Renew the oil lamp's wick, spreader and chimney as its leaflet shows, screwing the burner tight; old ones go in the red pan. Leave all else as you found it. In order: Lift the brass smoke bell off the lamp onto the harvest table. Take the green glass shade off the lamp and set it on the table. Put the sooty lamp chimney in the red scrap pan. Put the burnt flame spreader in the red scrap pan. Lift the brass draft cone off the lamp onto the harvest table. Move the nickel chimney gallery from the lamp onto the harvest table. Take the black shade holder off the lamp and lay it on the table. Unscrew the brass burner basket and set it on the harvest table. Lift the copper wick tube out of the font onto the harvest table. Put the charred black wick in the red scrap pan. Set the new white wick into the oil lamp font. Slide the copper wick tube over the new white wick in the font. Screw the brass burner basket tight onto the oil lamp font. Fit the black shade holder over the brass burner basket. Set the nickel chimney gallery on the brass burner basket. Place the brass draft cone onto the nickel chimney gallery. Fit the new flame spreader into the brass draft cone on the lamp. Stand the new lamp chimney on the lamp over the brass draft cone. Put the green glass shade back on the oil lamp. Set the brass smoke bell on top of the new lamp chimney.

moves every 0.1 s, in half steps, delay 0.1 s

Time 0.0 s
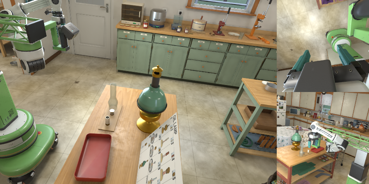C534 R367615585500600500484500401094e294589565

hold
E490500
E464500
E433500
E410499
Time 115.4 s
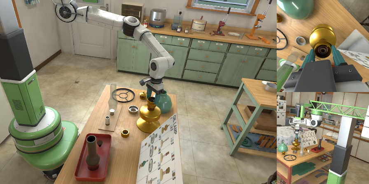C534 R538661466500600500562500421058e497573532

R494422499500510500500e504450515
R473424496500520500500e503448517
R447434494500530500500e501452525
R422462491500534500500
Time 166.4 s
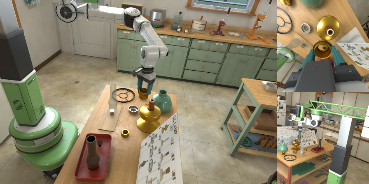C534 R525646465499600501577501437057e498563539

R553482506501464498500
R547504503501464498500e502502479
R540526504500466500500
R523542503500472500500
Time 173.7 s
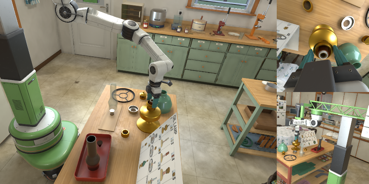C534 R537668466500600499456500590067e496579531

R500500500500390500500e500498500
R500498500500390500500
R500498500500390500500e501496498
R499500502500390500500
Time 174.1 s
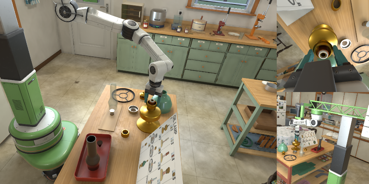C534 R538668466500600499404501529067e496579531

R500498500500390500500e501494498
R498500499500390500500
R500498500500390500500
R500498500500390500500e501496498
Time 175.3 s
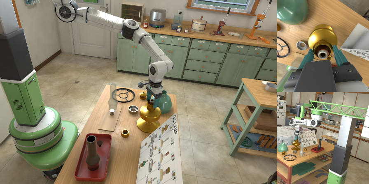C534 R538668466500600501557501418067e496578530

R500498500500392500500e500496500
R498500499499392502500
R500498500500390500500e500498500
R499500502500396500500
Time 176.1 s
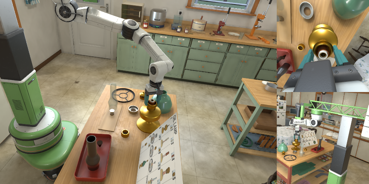C534 R538668466499600500594501534067e496578530

hold
hold
hold
hold
hold
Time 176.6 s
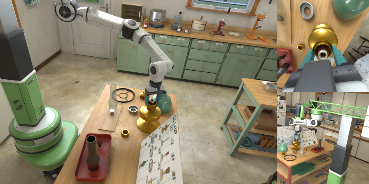C534 R538668466499600500594501534059e496578530

R498500499
hold
hold
R498500499500500500490
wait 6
R498500499500546500500e501494498
R498500499500592500500
R498500499500608500500
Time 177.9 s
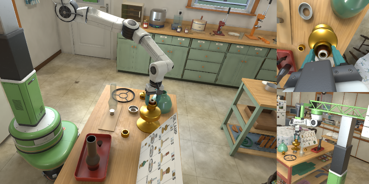C534 R538668466499600500598501522057e496578530

R498500499500608500500e500500500
R498500499500610500500
R498500499500610500500
R498500499500610500500e500498500
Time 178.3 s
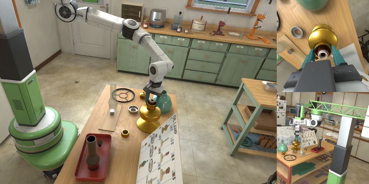C534 R538668466500600501583501444057e496578530

R500500500500610500500
R500500500500610500500
R500500500500610500500e499502502
R500500500500610500500
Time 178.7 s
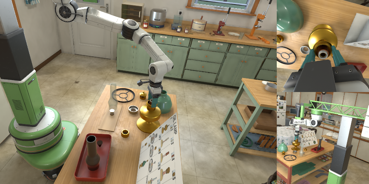C534 R538668467500600501515501401057e496579531

R498500499500610500500e501498503
R500500500500610500500
R498500499500610500500
R500500500500610500500e499500502
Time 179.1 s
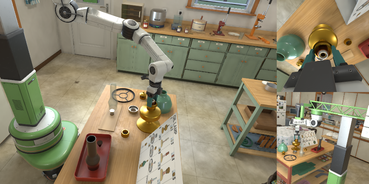C534 R538668467501600500438501422057e496579531

R498500499500610500500
R498500499500610500500e500498500
R498500499500610500500
R498500499500610500500
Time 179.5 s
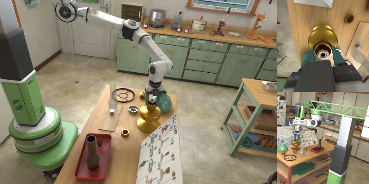C534 R538668467501600500400501492057e496579531

R498500499500610500500e500500500
R498500499500610500500
R498500499500610500500
R498500499500610500500e498502499
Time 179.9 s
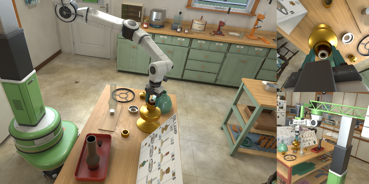C534 R538668467500600499426500568057e496579531

R498500499500610500500
R498500499500610500500e501496498
R498500499500610500500
R498500499500610500500
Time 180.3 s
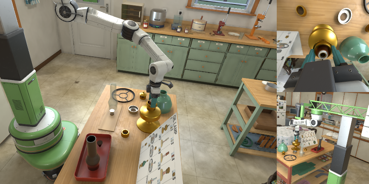C534 R538668467499600499499501600057e496580531

R498498499500602500510e499502497
R498498499500564500500
R498498499500524500500
hold
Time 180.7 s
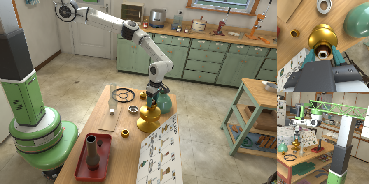C534 R538668466499600500563501578057e496580531

hold
hold
hold
hold
R500500500500454500500
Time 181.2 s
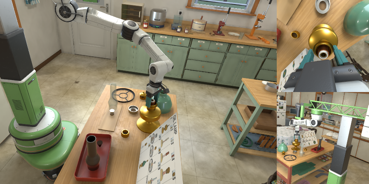C534 R537668466499600500564501577067e496580531

R500500500500408500500e502498501
R500500500500390500500
R500498500500390500500
R500498500500390500500e499496502
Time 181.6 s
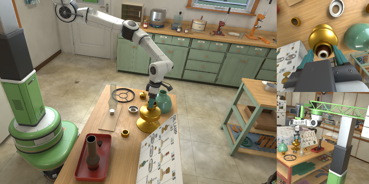C534 R538668466499600500516501599067e496580531

R500500500500390500500
R500500500500390500500e500496500
R499500502500390500500
R500498500500390500500e500496500
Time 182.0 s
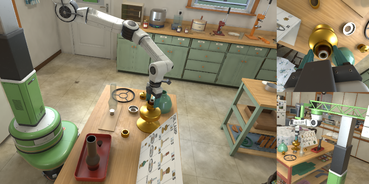C534 R538668466500600499430501572067e496580532

R498500499500390500500
R500500500500390500500e501496498
R499500502500390500500
R500498500500390500500
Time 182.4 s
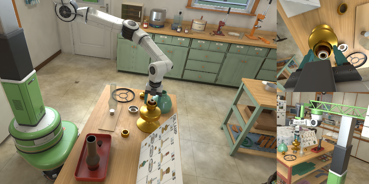C534 R538668466501600499400501508067e496579531

R500498500500390500500e502496496
R500500500500390500500
R500498500500390500500
R500498500500390500500e499496497
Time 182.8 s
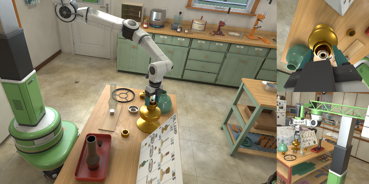C534 R538668466501600500426501432067e496579531

R500498500500390500500
R498498499500390500500e501496498
R497500501500390500500
R500498500498390499500e500498500
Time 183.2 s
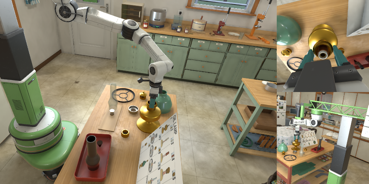C534 R538668466501600501500501400067e496579530

R500500500498390499500
R500500500500390500500e499498497
R498500499499390502500
R500498500500390500500e500496500
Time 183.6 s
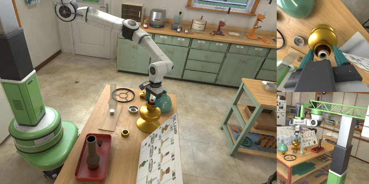C534 R538668466500600501580501440067e496579530

R499500502500390500500
R498498499500392500500e502496501
R498500499500398500500
R500498500500436500500
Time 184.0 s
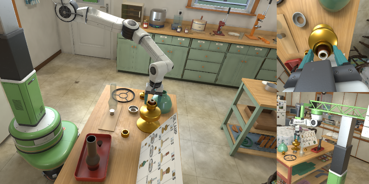C534 R538668466499600501600501507067e496578530

R500500500500476500500
R500500500
R498500499500500500483
hold
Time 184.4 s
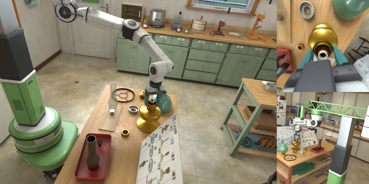C534 R538668466499600501594501535067e496578530

hold
hold
hold
hold
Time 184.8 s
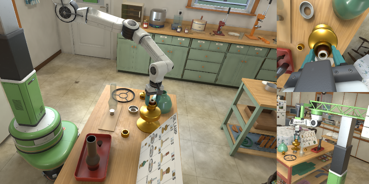C534 R538668467499600501594501535058e496578530

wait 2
R498498499500546500490e500496500
R498498499500592500500
R498498499500610500500e500498500
R498498499500610500500
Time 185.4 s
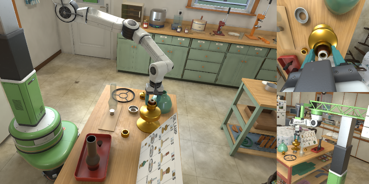C534 R538668467499600501600501503058e496578530

R498498499500610500500
R498498499500610500500e500498500
R500498500500612500500
R500498500500612500500
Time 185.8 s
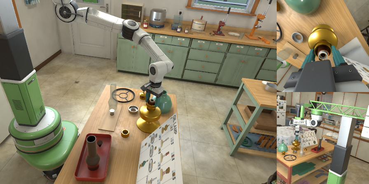C534 R538668467500600501570501429057e496579530

R500498500500610500500e500498500
R498498499500610500500
R498498499500610500500
R500498500500610500500e502500501
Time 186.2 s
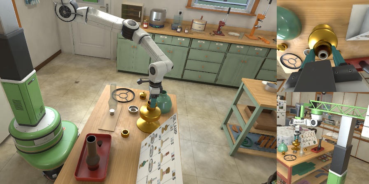C534 R538668467501600501495501400057e496579531

R500498500500610500500
R498498499500610500500
R498498499500610500500e500500500
R498498499500610500500
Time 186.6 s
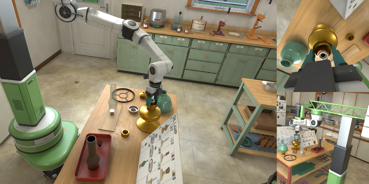C534 R538668467501600500423500436057e496580531

R498498499500610500500e500500500
R498498499500610500500
R498498499500610500500e500500500
R498498499500610500500
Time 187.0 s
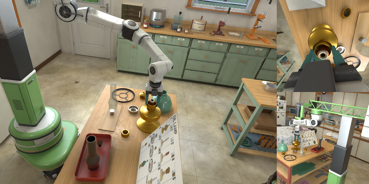C534 R538669467500600499401500513057e496580531

R498498499500610500500e500498500
R498498499500610500500
R498498499500610500500
R498498499500610500500e500498500
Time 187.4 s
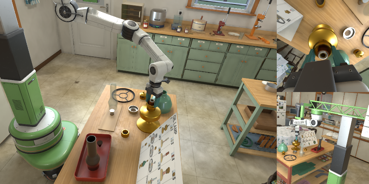C534 R538669467500600499442500581057e496580531

R498498499500610500500
R498498499500610500500
R498498499500610500500e501496498
R498498499500604500510
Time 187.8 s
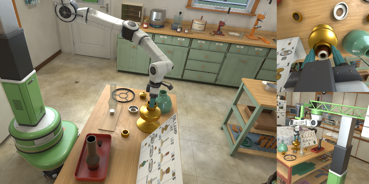C534 R538669467499600500530500595057e496580531

R498498499500566500500
hold
hold
R500498500500500500500
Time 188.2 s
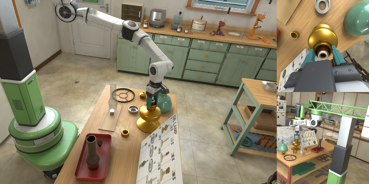C534 R538669466499600500564501577063e496580531

hold
hold
hold
R499500502500454500500
R500500500500410500500e499498502
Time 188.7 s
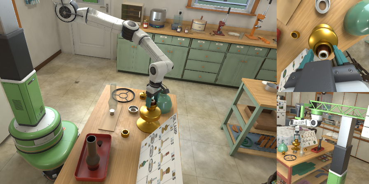C534 R538668466499600500564501576067e496580531

R500500500500394500500
R500498500500392500500e502494501
R500500500500392500500
R500498500500392500500
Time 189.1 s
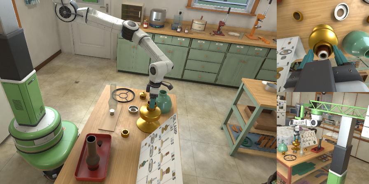C534 R538669466499600499497501600067e496580531

R498500499500392500500e500498500
R500500500500392500500
R500500500500394500500
R499500502500392500500e500498500
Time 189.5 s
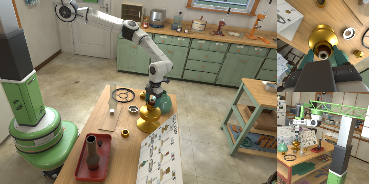C534 R538669466500600499426501567067e496580531

R500498500500392500500
R500498500500392500500e502494496
R499502502500392500500
R500498500500392500500
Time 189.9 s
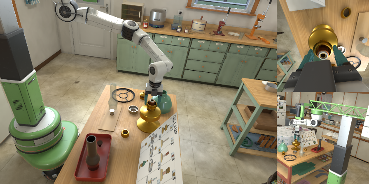C534 R538669466501600500400501493067e496579531

R498498499500392500500e502494496
R500500500500392500500
R500500500500394500500
R499500502500394500500e499498497
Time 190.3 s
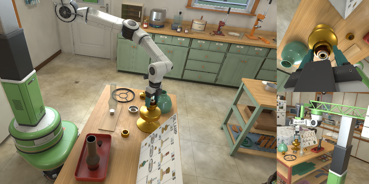C534 R538669466501600500444501417067e496579531

R500498500500392500500
R500498500500392500500
R498500499500392500500e500500500
R498500499498392499500
